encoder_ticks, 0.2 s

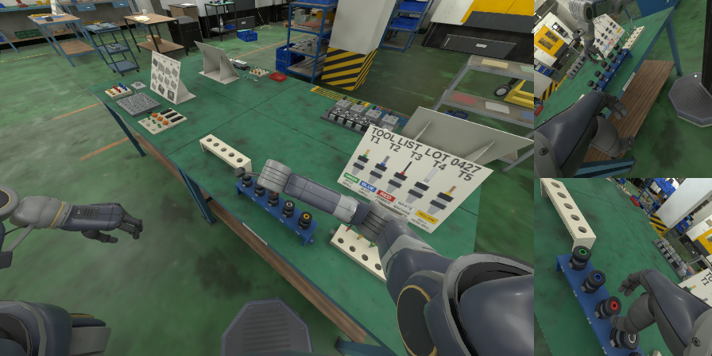R joints 22 52 -76 99 15 -99 75, 504 -67 175, 0 0 -100, 96 -29 0, 46, tips 15 16 125, 24 77 126, 6 77 126, -10 41 60, -22 40 55. L joints 94 61 -71 96 99 -101 -73, 340 374 225, 0 0 -100, -25 97 0, 40, tips 15 -19 124, 24 -74 125, 7 -74 125, -10 -40 66, -21 -39 60. Torso joints 705. Base. Camera 110 -5 712, 64 -6 -77, -9 -100 0
2303,2639,1181,3173,2223,924,2897,46,15,16,125,24,77,126,6,77,126,-10,41,60,-22,40,55,3114,2739,1241,3142,3171,894,1221,40,15,-19,124,24,-74,125,7,-74,125,-10,-40,66,-21,-39,60,705,0,0,2048

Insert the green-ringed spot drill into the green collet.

2381,2651,1166,3214,2297,1035,2718,46,15,16,125,24,77,126,6,77,126,-10,40,65,-21,40,58,3113,2740,1241,3142,3171,894,1221,40,15,-19,124,24,-74,125,7,-74,125,-10,-41,66,-21,-39,59,705,0,0,2048
